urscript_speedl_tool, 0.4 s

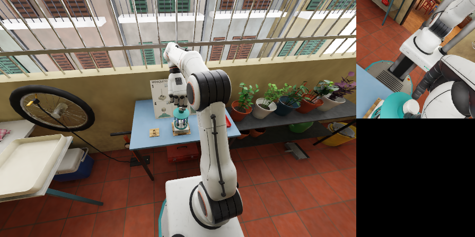R 23 502 545, -1 100 1, 23 1 -97, 17, tips 21 40 176, 22 93 177, 10 64 89, -14 61 80, -31 59 72. Base. Head -9 49. Camera 1615, 0 75 66, 100 0 0

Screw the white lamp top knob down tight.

speedl(in_tool([-0.004, -0.002, 0.001, 0.00, -0.01, -2.10]), a=5)
rq_move(209)
set_thumb([0.000, -0.010, 0.000])
set_index([0.000, 0.006, 0.000])
set_middle([-0.002, -0.003, 0.032])
set_ring([0.002, -0.005, 0.021])
set_little([0.000, -0.007, 0.025])
set_base([0.000, 0.000, 0.000])
set_head([0.00, 0.00])
